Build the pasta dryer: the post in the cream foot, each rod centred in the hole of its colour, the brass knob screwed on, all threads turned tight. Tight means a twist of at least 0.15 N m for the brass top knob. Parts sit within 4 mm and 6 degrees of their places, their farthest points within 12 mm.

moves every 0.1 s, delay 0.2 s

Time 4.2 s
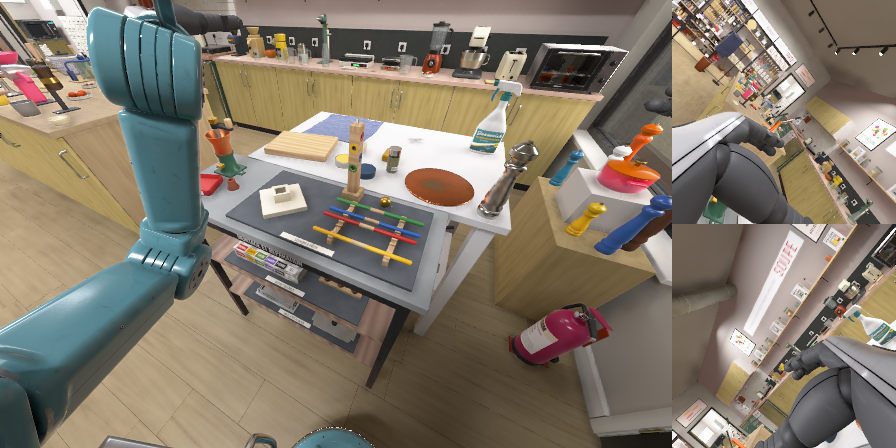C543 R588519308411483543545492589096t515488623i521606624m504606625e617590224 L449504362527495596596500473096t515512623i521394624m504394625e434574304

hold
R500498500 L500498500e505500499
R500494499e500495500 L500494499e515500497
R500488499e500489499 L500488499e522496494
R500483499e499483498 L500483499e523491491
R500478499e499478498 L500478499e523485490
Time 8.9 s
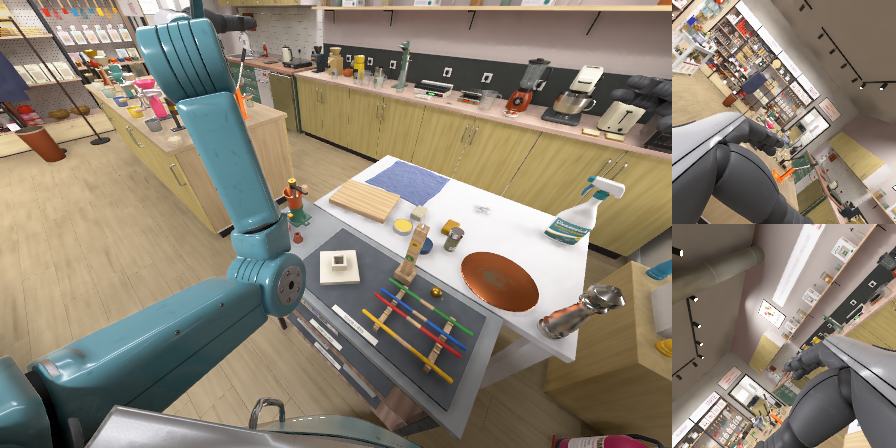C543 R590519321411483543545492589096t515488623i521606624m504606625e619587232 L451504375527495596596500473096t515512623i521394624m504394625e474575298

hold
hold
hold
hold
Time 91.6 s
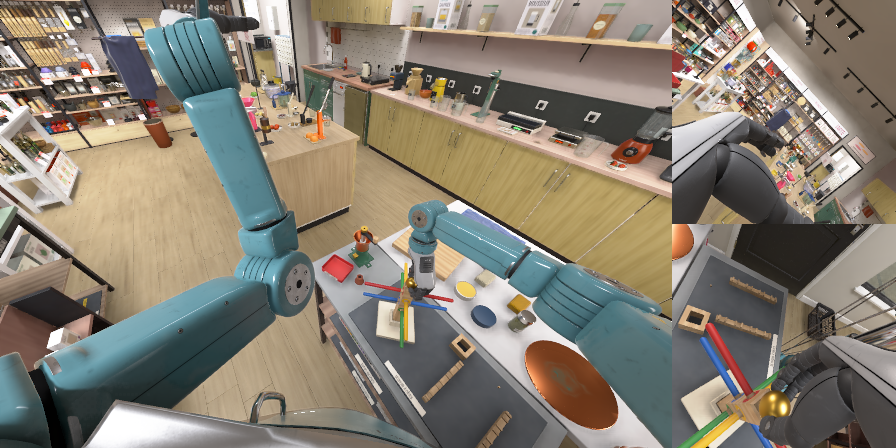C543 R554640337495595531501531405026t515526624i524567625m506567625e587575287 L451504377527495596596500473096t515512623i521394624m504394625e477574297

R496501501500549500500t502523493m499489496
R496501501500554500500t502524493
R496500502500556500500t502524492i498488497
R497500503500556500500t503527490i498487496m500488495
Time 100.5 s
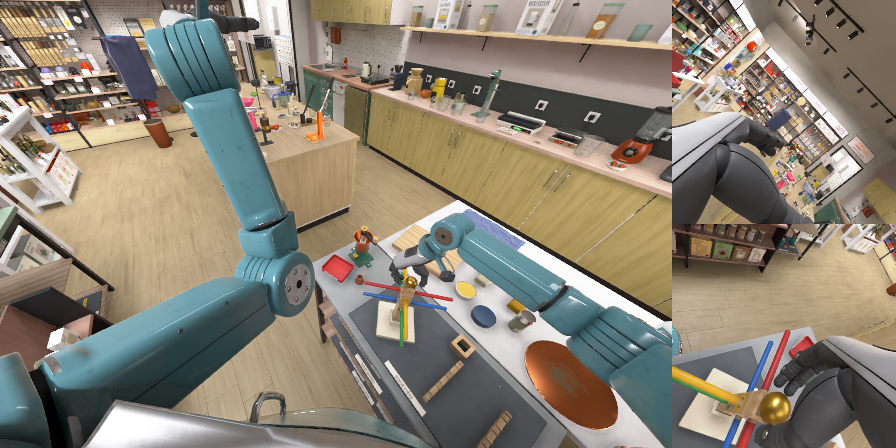C543 R553641339532595497408531525044t515517624i524576626m506576625e597582276 L451504377527495596596500473096t515512623i521394624m504394625e477574297

R501500496500440500500
R502500496500439500500
R504500497500439500500
R504500498500440500500
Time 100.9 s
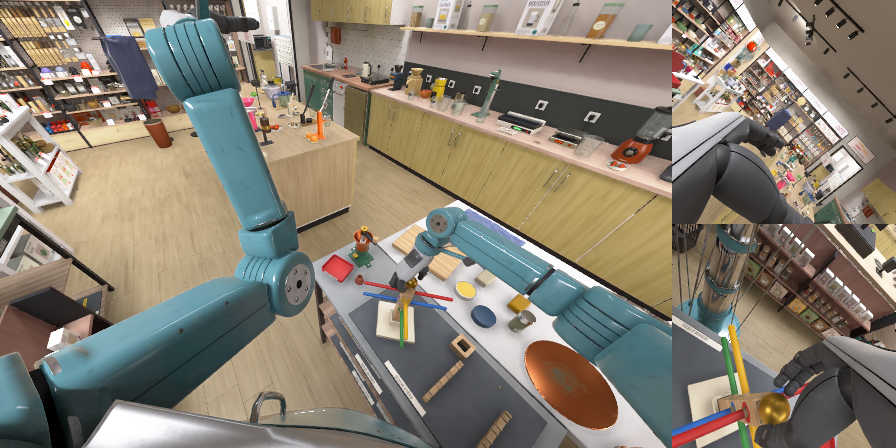C543 R553641338525595519416531456044t515517624i524576626m506576625e594579281 L451504377527495596596500473096t515512623i521394624m504394625e477574297

R504500499500440500500t500502500i500499500
R504500499500448499500t500507500i500494500m500495500
R503500500500459499500
R502500500500475500500i500494500
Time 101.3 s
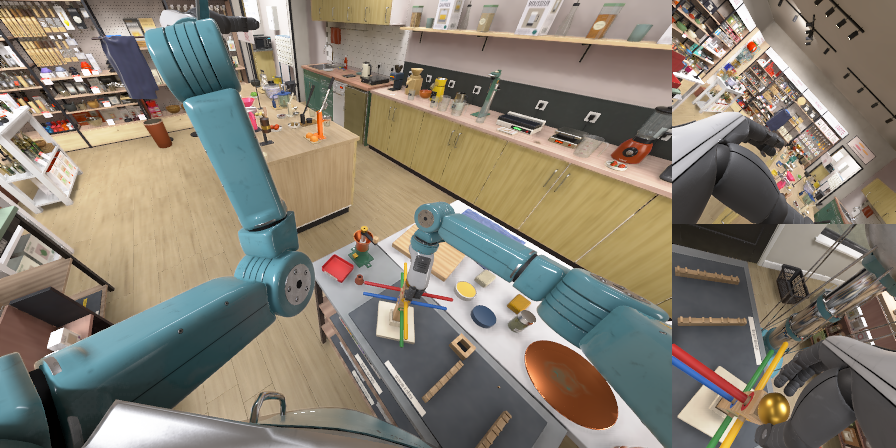C543 R554641338500595532486531406041t515519624i524575626m506575625e588575287 L451504377527495596596500473096t515512623i521394624m504394625e477574297

R501500500500489500500t500499500i500494500m500495500
R500500500i500494500m500495500
Ri500494500
Ri500498500m500495500
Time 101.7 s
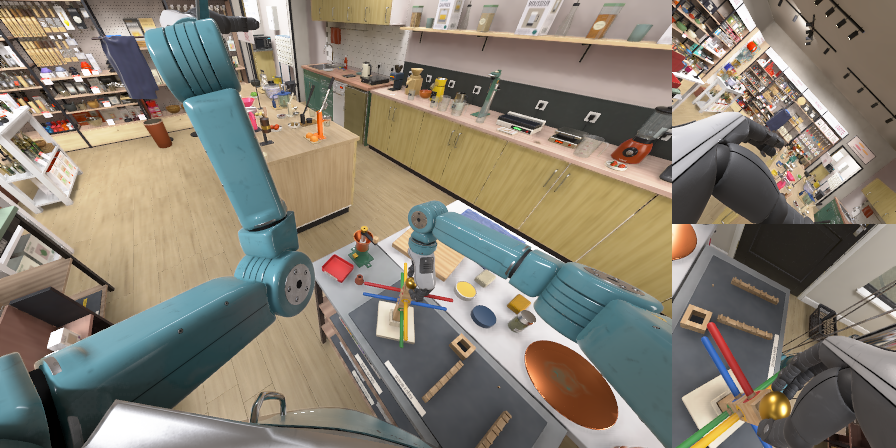C543 R554641337493595531508531405032t515521625i524567626m506569625e587574287 L451504377527495596596500473096t515512623i521394624m504394625e477574297

Rm500495500
Rm500495500
Rt500510498i499493498m500498498
R499500500500507500500t501522494i499488496m500493496
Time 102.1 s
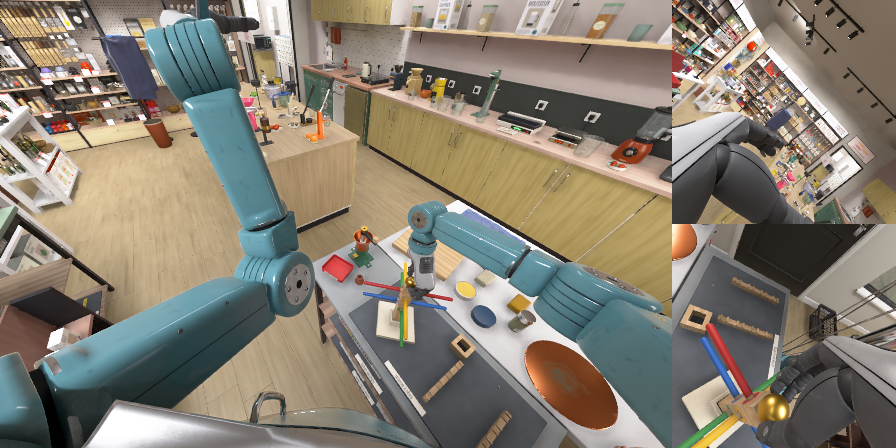C543 R554641338493595531507531405030t515520625i524565626m506565626e587574288 L451504377527495596596500473096t515512623i521394624m504394625e477574297

R498500500500519500500t503533490i498484495m499488494
R497500500500534500500t503528491i498486495m499488495e505502497
R497500500500547500500t503521495i498489497m499491497
R496501501500555500500
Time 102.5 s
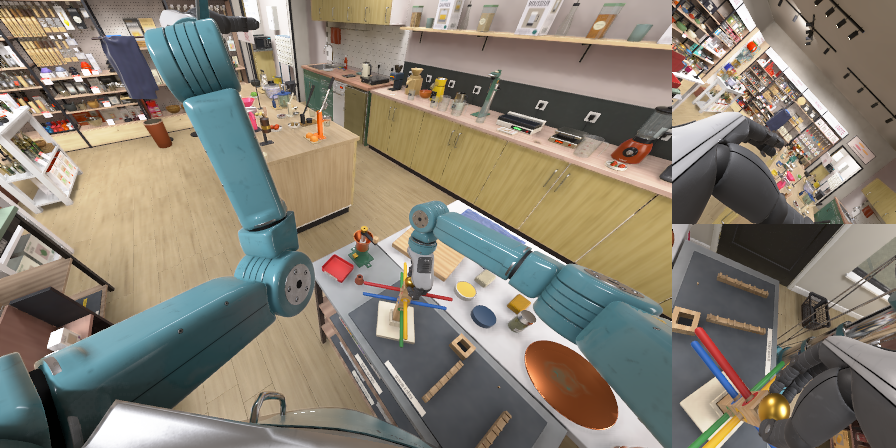C543 R554641337501595531483531407026t514524624i524563625m506565625e588574287 L451504377527495596596500473096t515512623i521394624m504394625e477574297

R497501502500558500500
R497501503500559500500t503523494i498488496m500490496
R498501504500559500500t504526492i498486495m500488495
R498501504500558501500t504529491i497485495m500487495
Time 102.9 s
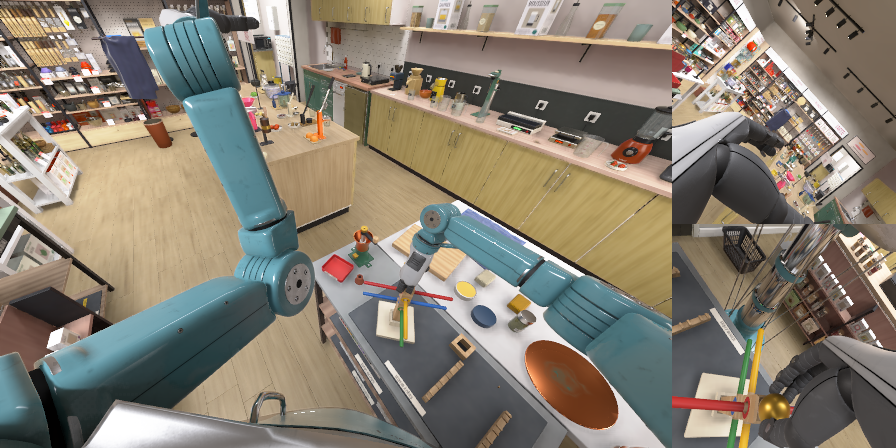C543 R553640338524595521421532448026t514523624i524563626m506565625e592578282 L451504377527495596596500473096t515512623i521394624m504394625e477574297

R499501504501558500500t504530489i497484494m499486494
R500501504501559500500e512507486
R501501504500559500500t505530490
R502501504500558501500
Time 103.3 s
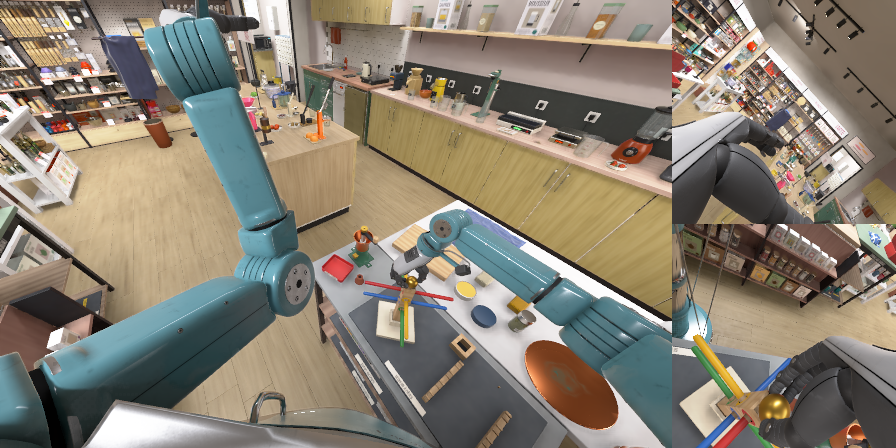C543 R553641339532595501406532514025t514524624i524563625m506565625e596581278 L451504377527495596596500473096t515512623i521394624m504394625e477574297

R502501504500558500500
R503501503500559500500
R504501502500559500500
R504501501500559500500
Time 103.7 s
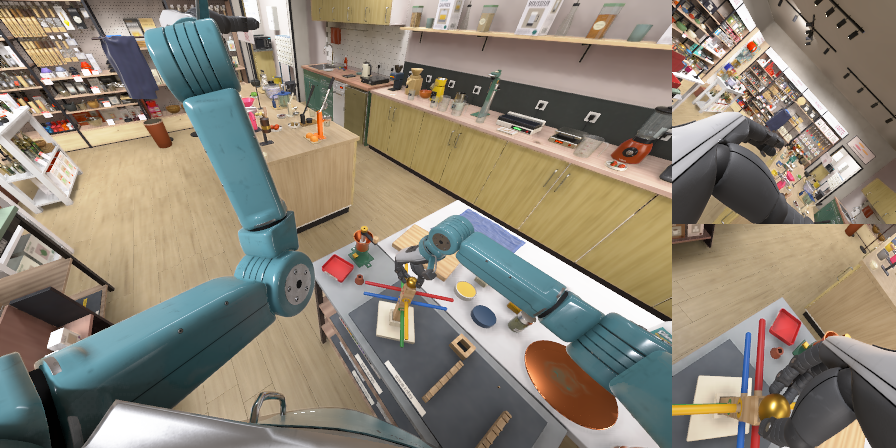C543 R554641339519595475456531584025t515524624i524563625m505565625e597586273 L451504377527495596596500473096t515512623i521394624m504394625e477574297

R504500500500559500500
R504500500501551500500
R503501500501540499500t504528491i497485495m500487495
R502501499500525499500t502514497i498493498m500494498
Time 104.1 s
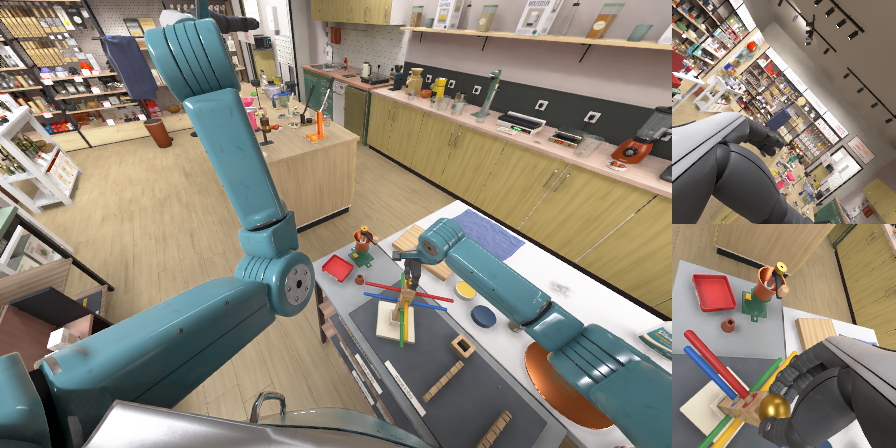C543 R554641340495595469530531590025t515524624i524563625m505565625e592591272 L451504377527495596596500473096t515512623i521394624m504394625e477574297

R500500499499511500500t500499500i500501500m500500501
Rm500501500
R500501500500500500500t500499500i500501500m500502500
R499501500500492500500t500499500i500502500m500502499
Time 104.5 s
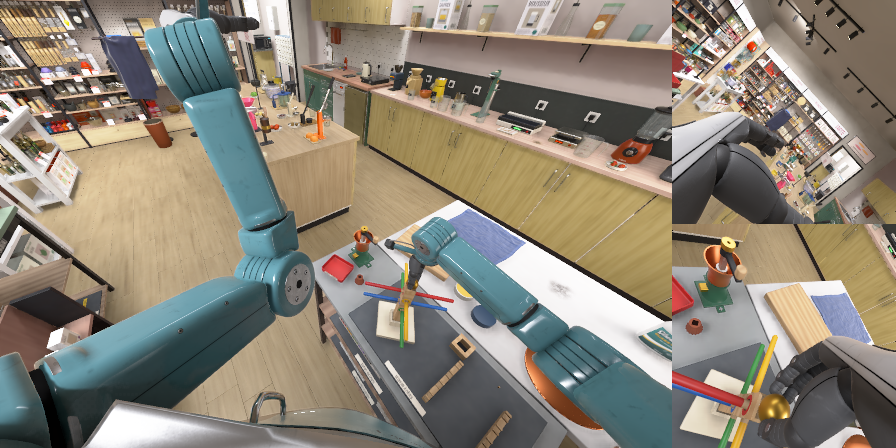C543 R555641339488595471550531581028t515522624i524564626m505565626e589592272 L451504377527495596596500473096t515512623i521394624m504394625e477574297

R498500500500481500500t500498500i500503500m500503500
R497500501500466500500t500492500i500513500m500510500
R497500501500453500500t500494500i500511500m501509500e519488500
R496500500500445500500t500498500i499508500m501506500
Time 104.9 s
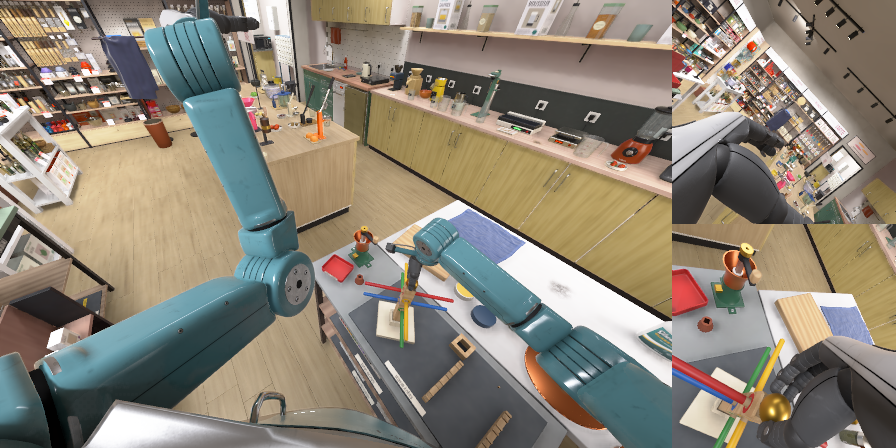C543 R554641339496595469527531591036t515519624i524569626m505570625e591591272 L451504377527495596596500473096t515512623i521394624m504394625e477574297

R496500498500442500500m501502500
R496500498500441501500
R497499497500441501500
R498500497500442500500
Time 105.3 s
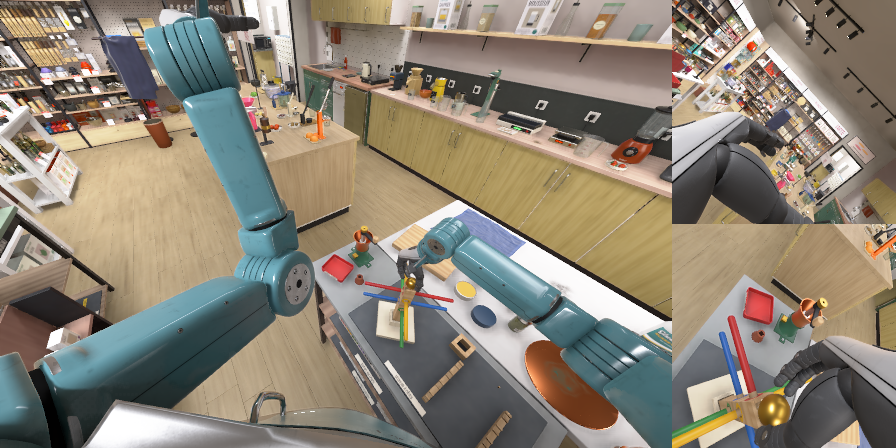C543 R553641339520595476453531582045t515517624i524577626m506576625e597586273 L451504377527495596596500473096t515512623i521394624m504394625e477574297

R499500496500442500500
R499500496500441500500
R500500496500441500500
R501500496500441500500
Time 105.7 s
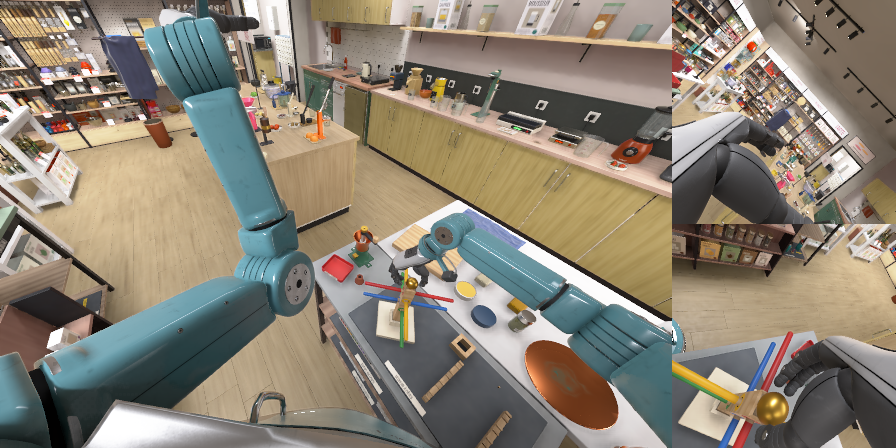C543 R553641339531595495410531530045t515517624i523577626m506576625e598582276 L451504377527495596596500473096t515512623i521394624m504394625e477574297

R502500496500442500500
R502500497500442500500
R503500497500441500500
R504499498500441500500
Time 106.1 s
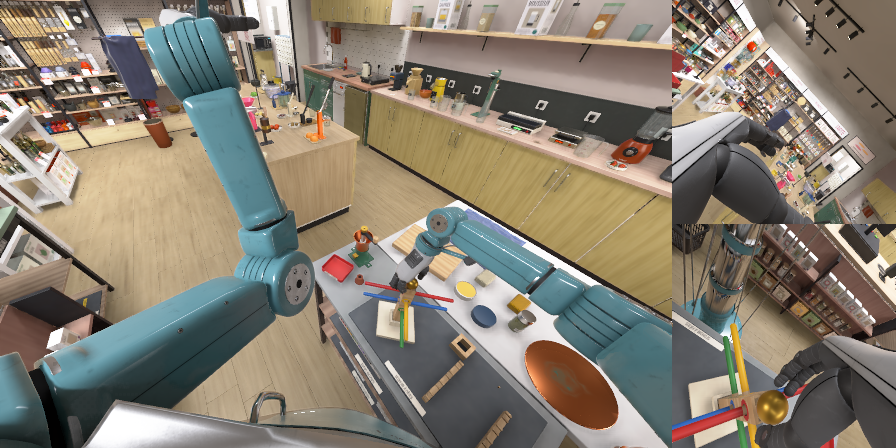C543 R553641338524595520417531453045t515517624i523577626m506576625e594579281 L451504377527495596596500473096t515512623i521394624m504394625e477574297

R504500499500442499500t500501500i500499500
R504500499500449499500t500505500i500494500m500495500
R503500500500460500500
R502500501500475500500t500505500i500494500
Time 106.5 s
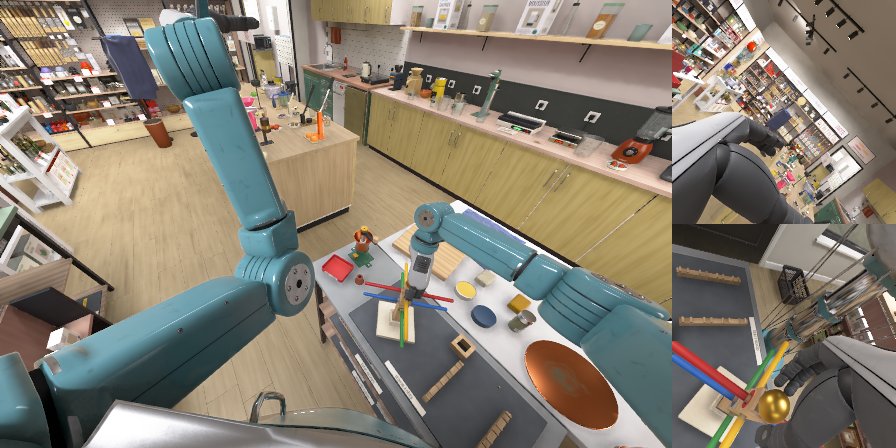C543 R554641337502595532479531407044t515517624i523576626m506576625e589575286 L451504377527495596596500473096t515512623i521394624m504394625e477574297

Rt500504500i500494500m500495500
R500500500t500504500i500494500m500495500
Rt500504500i500494500
Rt500499500i500499499m500495500
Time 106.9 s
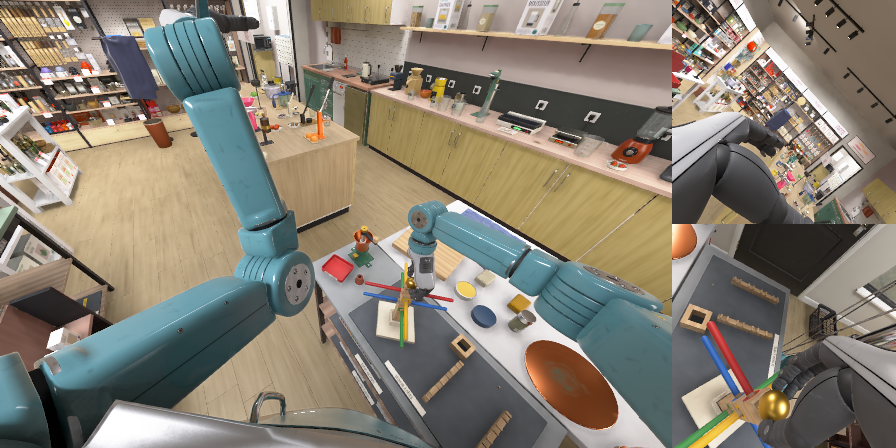C543 R554641338493595531507531405031t515523624i524568626m506569625e587573288 L451504377527495596596500473096t515512623i521394624m504394625e477574297

Rt500502500i500497499m500499500
Rt501514497i499492498m500495498
R500500500500503500500t502525493i498487497m500491496e500498502
R499500500500512500500e502498500
R498500500500525500500i498487496m499490496
R496500500500541500500
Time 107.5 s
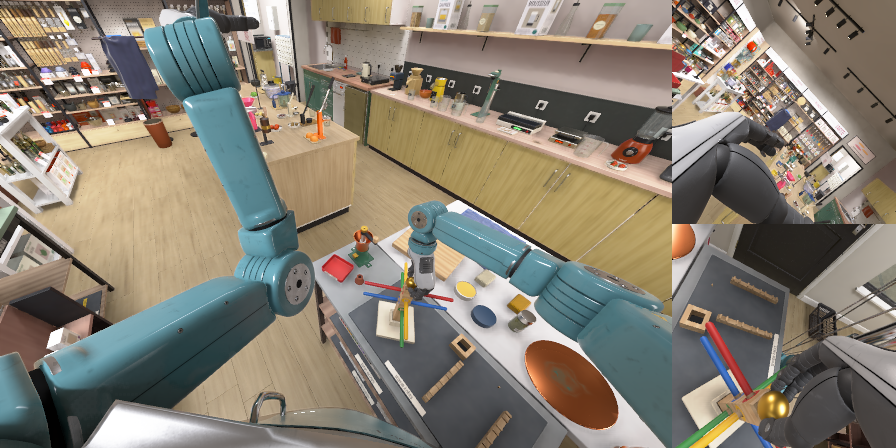C543 R554641338494595531504531405027t514525624i524566626m507566625e587573288 L451504377527495596596500473096t515512623i521394624m504394625e477574297

R496500501500553500500i498486496
R496500501500558500500t503522494m500491497
R496500502500559500500t504524493m500490497
R497500503500559500500t504527491i498485495m500489496
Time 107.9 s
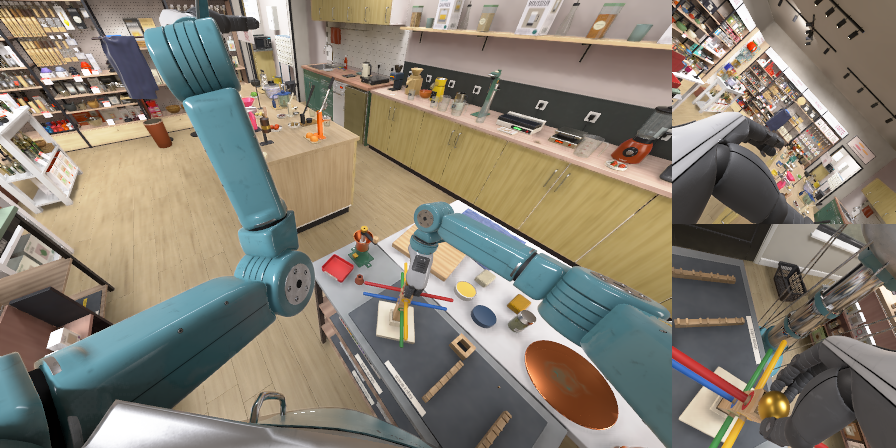C543 R554641338510595530457531415026t514525624i524566626m506566625e589575286 L451504377527495596596500473096t515512623i521394624m504394625e477574297

R498500504500559501500t505530490i498483495m500487495e515507486
R499500504500559501500t505531488i497483494
R499500504500559500500
R500500504500559500500i497483494
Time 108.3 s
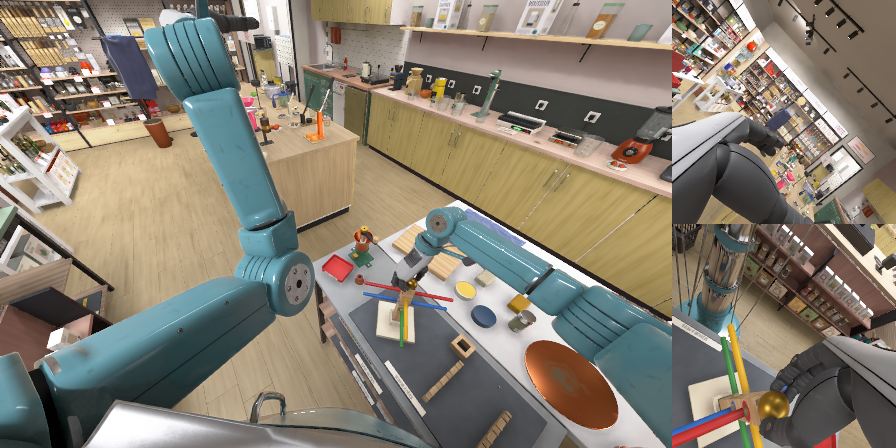C543 R553641338530595510406531486025t514525624i525566626m506565625e596580279 L451504377527495596596500473096t515512623i521394624m504394625e477574297

R501501504500559500500
R501501504500559500500
R502500503501556500500t505528491i497484495m499488495
R502500502501546500500t508531489i496484494m499486494
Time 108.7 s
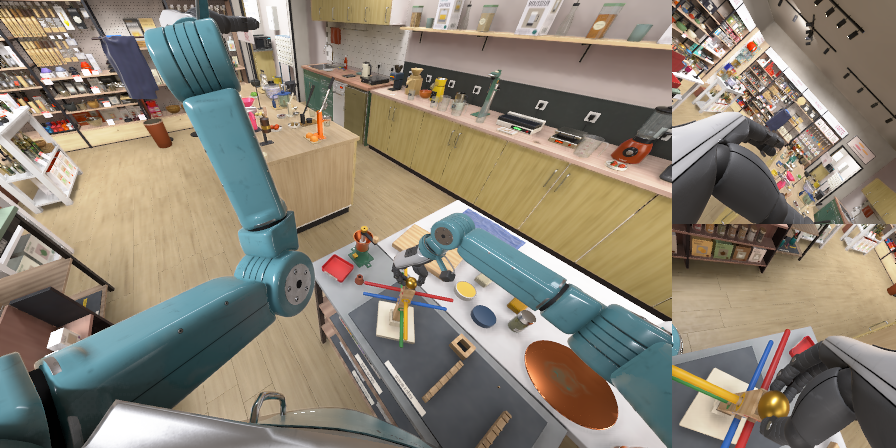C543 R553641339528595484427531560025t513525624i525565625m506566625e598584274 L451504377527495596596500473096t515512623i521394624m504394625e477574297

R502500502500534500500t510531489
R502500501500519500500t514531489i497485495
Rt516531489
hold
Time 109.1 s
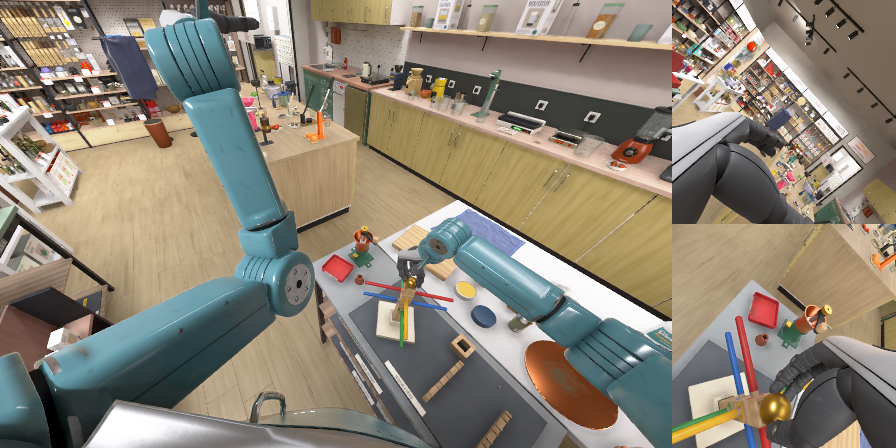C543 R554641340514595472472531591024t506526623i524563625m506566624e597587272 L451504377527495596596500473096t515512623i521394624m504394625e477574297

Rt517531489
hold
R500501501499508499500t518532489i496485495
R501501501499519499500
R502501501500520500500t519532488
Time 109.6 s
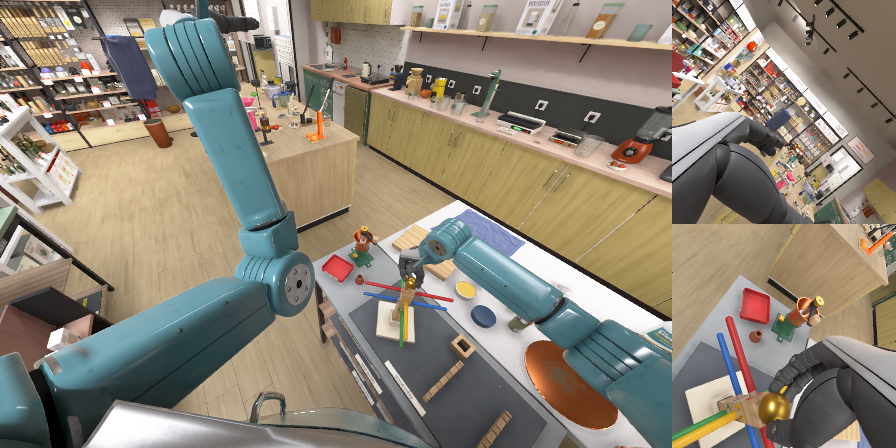C543 R554641339513595472474530592023t508526623i525563625m506565624e597587272 L451504377527495596596500473096t515512623i521394624m504394625e477574297

R501501500500512500500
Rt520532488i495484494m500489496
R499502499499502499500
hold
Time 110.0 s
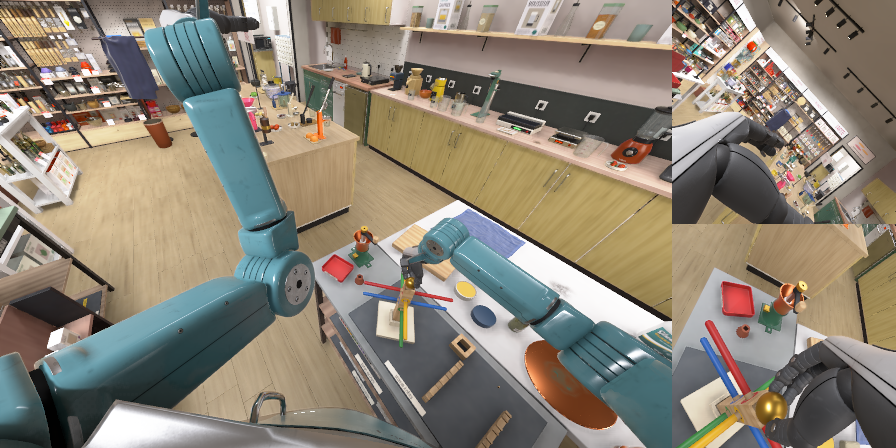C543 R554640340507595470492530595022t509526624i525563625m506563624e596588272 L451504377527495596596500473096t515512623i521394624m504394625e477574297

R499502499499499499500
R498502498499488499500t521532487
R498502498499481500500
R498502499499485500500
